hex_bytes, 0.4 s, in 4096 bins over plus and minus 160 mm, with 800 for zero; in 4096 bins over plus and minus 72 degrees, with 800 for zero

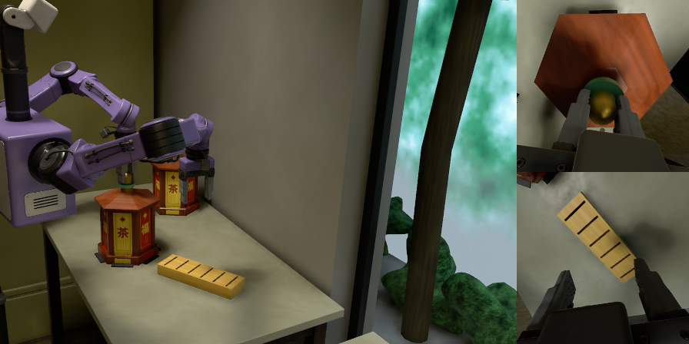R -153 621 1555, 0 100 1, 85 0 52, 70. L -388 617 1682, 0 100 0, -65 0 -76, 30. Base. Camera 885, 2 32 95, 100 -5 0

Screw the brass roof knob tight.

800800800800800800422803804802801801D30BA5800800800
